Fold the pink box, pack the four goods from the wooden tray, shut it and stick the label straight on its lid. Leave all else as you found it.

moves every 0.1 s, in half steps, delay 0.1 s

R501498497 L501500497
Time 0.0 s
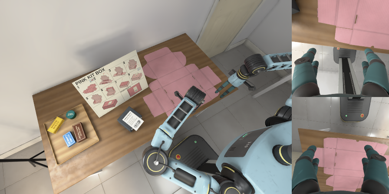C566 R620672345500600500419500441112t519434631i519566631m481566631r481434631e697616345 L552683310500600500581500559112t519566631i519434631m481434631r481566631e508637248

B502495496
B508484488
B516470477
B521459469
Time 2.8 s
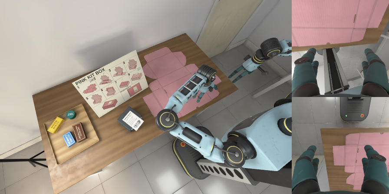C566 R647672369500600500412500452112t519434631i519566631m481566631r481434631e723616359 L595684342542591499578465552112t519566631i519434631m481434631r481566631e522643287

L615412522489456381500e484560463
L588388544484442375500e487566460
L547374570477428369500e488568452
L494376598468412369500e490568447
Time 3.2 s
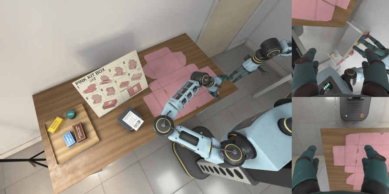C566 R647672369500600500412500452112t519434631i519566631m481566631r481434631e723616359 L615669347587547511528433569112t519566631i519434631m481434631r481566631e520652282

L435400623456398372500e494572443
L373444637442384381500e495568436
L321508636429376390500
L285584615412370401500e503562428
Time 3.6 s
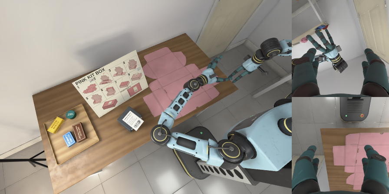C566 R647672369500600500412500452112t519434631i519566631m481566631r481434631e723616359 L605652368582494557445463575112t519566631i519434631m481434631r481566631e518662273

L271648578401374410500e506558430
L290668544395392411500e513558445
L325664514397414406500e521560461
L366650489401434401500e526562472
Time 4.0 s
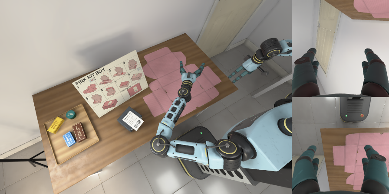C566 R647672369500600500412500452112t519434631i519566631m481566631r481434631e723616359 L568672383527508596408533523112t519566631i519434631m481434631r481566631e519671262

L394642460405446406500e527558469
L395624416408458434500e518540451
L390598369409474464500e509518431
L402568334413494485500e502498421
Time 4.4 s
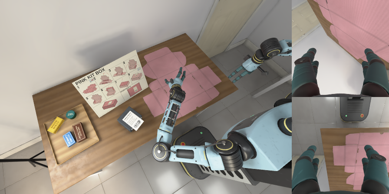C566 R647672369500600500412500452112t519434631i519566631m481566631r481434631e723616359 L548695375511550586435569469112t519566631i519434631m481434631r481566631e522680256

L429538317420514492500e500488422
L458514316429528495500e499480429
L480496325438538492500e499478438
L496482340447542492500e498474450
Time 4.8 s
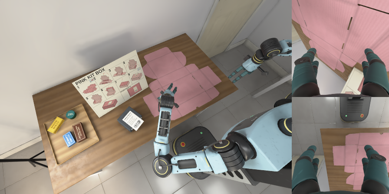C566 R647672369500600500412500452112t519434631i519566631m481566631r481434631e723616359 L536703346519580557435553446112t519566631i519434631m481434631r481566631e522678243

L504472358456544492500e498476459
L510468378465542492500e499478470
L509470400472536493500e498482477
L508476425479528494500e497486486
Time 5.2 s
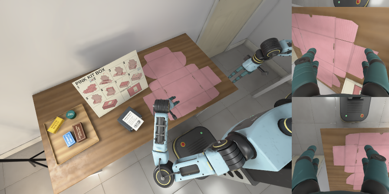C566 R647672369500600500412500452112t519434631i519566631m481566631r481434631e723616359 L537699324532589531425544451112t519566631i519434631m481434631r481566631e522674234

L507482450487520495500
L504490471
hold
hold
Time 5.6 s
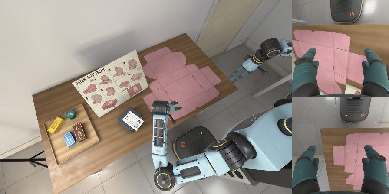C566 R647672369500600500412500452112t519434631i519566631m481566631r481434631e723616359 L537697316537590521421543456112t519566631i519434631m481434631r481566631e522672232

hold
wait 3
L503498496
hold
hold
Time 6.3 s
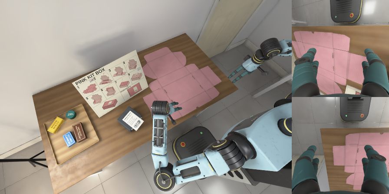C566 R647672369500600500412500452112t519434631i519566631m481566631r481434631e723616359 L538696315537590521421543456112t519566631i519434631m481434631r481566631e522672232

hold
L502498499
R500500496498498501500
R494506487491496504500
R482512473482492509500
R470518457470486517500
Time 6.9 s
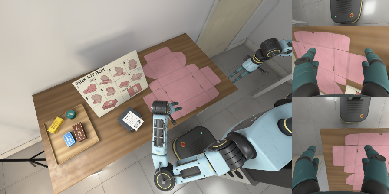C566 R646672368500600499413499451112t519434631i519566631m481566631r481434631e723616359 L538696315537590521421543456112t519566631i519434631m481434631r481566631e522672232

R456522441459482525500
R445520427448480534500
R432514415437480544500
R421502410429484555500
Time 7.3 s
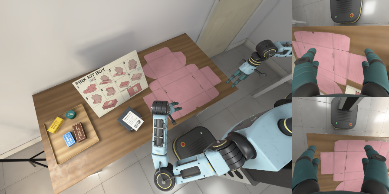C566 R640675359489597478419479446112t519434631i519566631m481566631r481434631e722619362 L538696315537590521421543456112t519566631i519434631m481434631r481566631e522672232

R412486414423492566500
R403470429420504574500
R399458456420518579500
R395452493423538580500
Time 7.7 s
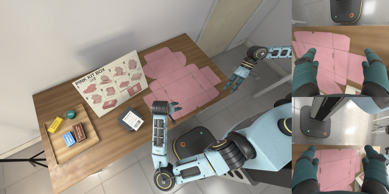C566 R625674344463572441437434459112t519434631i519566631m481566631r481434631e721628366 L538696315537590521421543456112t519566631i519434631m481434631r481566631e522672232

R397458539428558575500
R405476588436580565500
R414502635450598553500
R428530677469614537500
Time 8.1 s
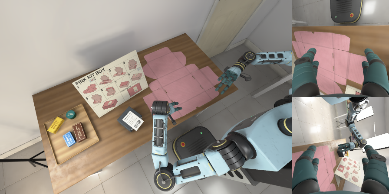C566 R607666347426521436468405505112t519434631i519566631m481566631r481434631e721641368 L538696315537590521421543456112t519566631i519434631m481434631r481566631e522672232

R448556701493622512500
R476578698513620485500
R505592671526602456500e509566482
R534600630528578433500e507556483
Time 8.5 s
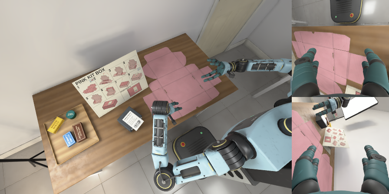C566 R595671378400504491493404526112t519434631i519566631m481566631r481434631e723654366 L538696315537590521421543456112t519566631i519434631m481434631r481566631e522672232

R556602584526548416500e503554483
R573600536519518406500e503552483
R581588494513492407500e501546484
R587568460506470412500e499542485
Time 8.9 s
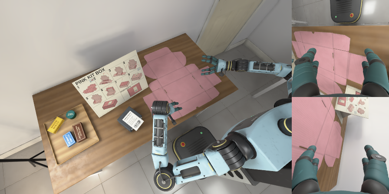C566 R602688397413541528463409518112t519434631i519566631m481566631r481434631e724663364 L538696315537590521421543456112t519566631i519434631m481434631r481566631e522672232

R590546438504452420500e499538485
R593526426500440431500e499536485
R593510422499432443500e499534485
R591500422495430453500e499530485
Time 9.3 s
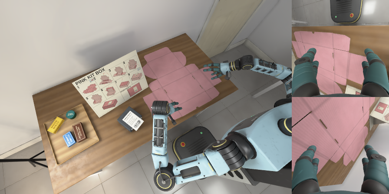C566 R616698389436575515425434503112t519434631i519566631m481566631r481434631e725668361 L538696315537590521421543456112t519566631i519434631m481434631r481566631e522672232

R585492428493430463500e498526487
R578488436493436472500e497524488
R568486447494444478500e497520490
R555488458495456485500e497516493
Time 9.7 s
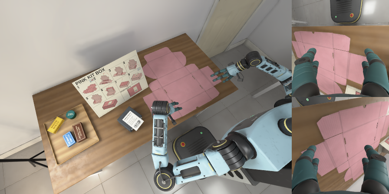C566 R630698377453588492416452474112t519434631i519566631m481566631r481434631e726673358 L538696315537590521421543456112t519566631i519434631m481434631r481566631e522672232

R541490469495468489500e496510497
R524494482497480493500e496508500
hold
hold
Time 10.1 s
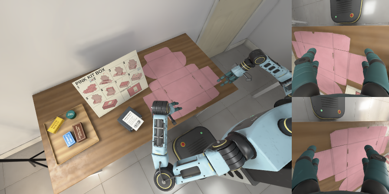C566 R638697371462590481420457458112t519434631i519566631m481566631r481434631e726674357 L538696315537590521421543456112t519566631i519434631m481434631r481566631e522672232

R503498496
hold
hold
hold
hold
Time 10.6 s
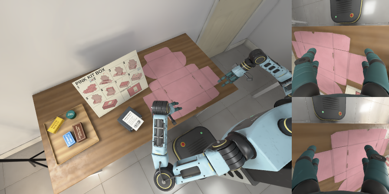C566 R639696371463591480420458457112t519434631i519566631m481566631r481434631e726675357 L538696315537590521421543456112t519566631i519434631m481434631r481566631e522672232

hold
R504498498
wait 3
R501502497t500504500i500495500m500495500r500505500 L501500497t500495500i500505500m500505500r500495500
Rt500512500i500488500m500488500r500512500 L501502497t500488500i500512500m500512500r500488500
R502504499t500512500 L501504497t500488500i500512500m500512500r500488500
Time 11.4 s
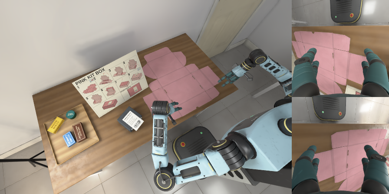C566 R639696370463591480420458457111t519436631i519564631m481564631r481436631e726674357 L538696315537590521421543456111t519563631i519436631m481436631r481564631e522672232

R502504499t500511500i500489500m500489500r500511500 L502504499t500489500i500511500m500511500r500489500
R502506499t500511500i500489500m500489500r500511500 L502506499t500489500i500511500m500511500r500489500
R501506497t500511500i500489500m500489500r500511500 L502506499t500489500i500511500m500511500r500489500
R501506497t500511500i500489500m500489500r500511500 L501506497t500489500i500511500m500511500r500489500
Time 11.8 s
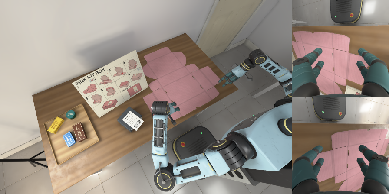C566 R639697371463591480420458457083t519451631i519550631m481550631r481450632e726675357 L538697315537590521421543456082t519548631i519450631m481450631r481550631e522672232

R501506497t500511500i500489500m500489500r500511500 L501506497t500489500i500511500m500511500r500489500
R502506499t500511500i500489500m500489500r500511500 L501506497t500489500i500511500m500511500r500489500
R502508499t500511500i500489500m500489500r500511500 L501506497t500489500i500511500m500511500r500489500
R502508499t500512500i500488500m500488500r500512500 L502508499t500488500i500512500m500512500r500488500
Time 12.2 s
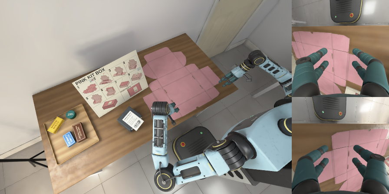C566 R639698370463591480420458457057t519465631i519538632m481538632r481462632e726675356 L538698315537590521421543456056t519535631i519462632m481462632r481538632e523673231

R501508497t500512500i500488500m500488500r500512500 L502508499t500488500i500512500m500512500r500488500
R501508497t500513500i500488500m500488500r500512500 L502508499t500487500i500512500m500512500r500488500
R502508499t500506499i500487499m500487499r500513499 L501508497t500494499i500513499m500513499r500487499
R502508499t500506499i500494499m500494499r500506499 L501508497t500494499i500506499m500506499r500494499
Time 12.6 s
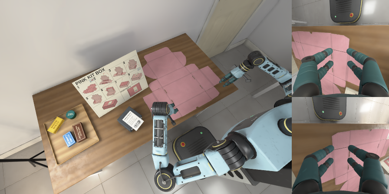C566 R639700370463591480420458457029t519479632i519525632m481525632r481475632e727675356 L538700315537590521421543456029t519521631i519476632m481476632r481525632e523673231

R502508499t500503500i500494500m500494500r500506500 L501508497t500497500i500506500m500506500r500494500
R499508498t500506499i500494498m500494498r500506498 L502508499t500495499i500506498m500506498r500494498
R499508498t500501500i500497500m500497500r500503500 L502506499t500499500i500503500m500503500r500497500
R501506497t500505498i500492497m500492497r500508497 L502506499499500503500t500495498i500508497m500508497r500492497
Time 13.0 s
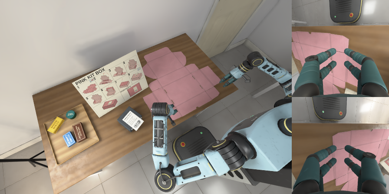C566 R639701370463591480420458457016t519484631i519517631m481517631r481483631e727675356 L538701315537590521421543456016t519516631i519483631m481483631r481517631e523674231

R502506499t500498501i500501501m500501501r500499501 L501506497t500501501i500499501m500499501r500501501
R502504499 L501506497
R502506499t500497501 Lt500503501
L499504498
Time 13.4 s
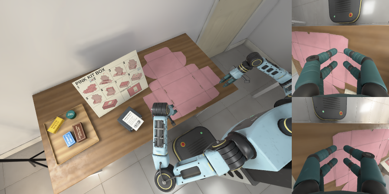C566 R639702371463591480420458457016t519484631i519516631m481516631r481484631e727676355 L538702315536591520420542456015t519516631i519484631m481484631r481516631e523674231

R501504497 L501504497
R501504497 L502504499
R502504499 L502504499
R502504499
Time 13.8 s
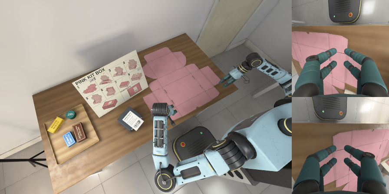C566 R639703370463591480420458457018t519483631i519517631m481517631r481483631e727676355 L538703315536591520420542456017t519517631i519483631m481483631r481517631e524674230

L501502497
hold
hold
hold
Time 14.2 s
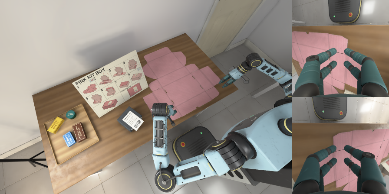C566 R639704370463591480420458457018t519483631i519517631m481517631r481483631e727676355 L538704315536591520420542456017t519517631i519483631m481483631r481517631e524674230

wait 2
R501512497 L502512499
R498526496 L503526501
R498542496501500502500 L504542500502502499500
R496552495 L505552502
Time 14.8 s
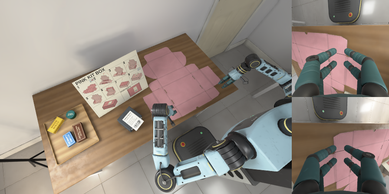C566 R638706370463591480420458457018t519483631i519517631m481517631r481483631e727676354 L538706315537591520420542456017t519517631i519483631m481483631r481517631e524674230

R495560494 L510558502
R492560493 L511558504
R492550493 L512550503
R492540493 L512540503
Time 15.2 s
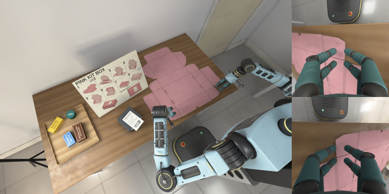C566 R637716370463590480421457456018t519483631i519517631m481517631r481483631e728679352 L539716316537591520420542457017t519517631i519483631m481483631r481517631e526677229

R488526490 L513526505
R486514489 L519514506
R497504490 L522506505
R512502492500498500500 L527502500
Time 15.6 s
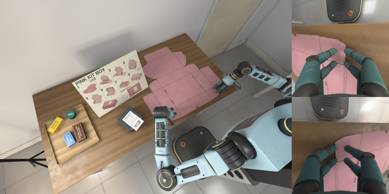C566 R635720368463591480421458456017t519483631i519517631m481517631r481484631e727681352 L541720317537591520420542457017t519517631i519483631m481483631r481517631e527680230

R530502492 L539502497
R543502492 L548502494
R549502492 L555502494r500499500
R548502493 L553502494
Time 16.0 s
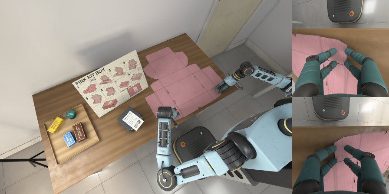C566 R640720368463591480421458456017t519483631i519517631m481517631r481483631e730678350 L547720316536591520420542457018t519518631i519483631m481483631r481518631e527680229

R540502492t500499501 L544502494t500499500
R533502495 L533502495r500498500
R532498502 L513498489
R533494508 L493494486
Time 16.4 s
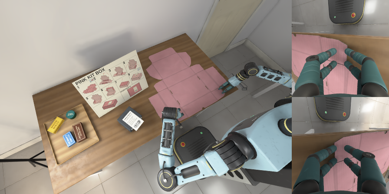C566 R646720367463591480421458456017t519484631i519517631m481517631r481484631e737671348 L553720315536591520420542457018t519517631i519483631m481483631r481517631e528681229

R527494509 L485494487t500499501
hold
Lt500501500r500501500
Lt500501500
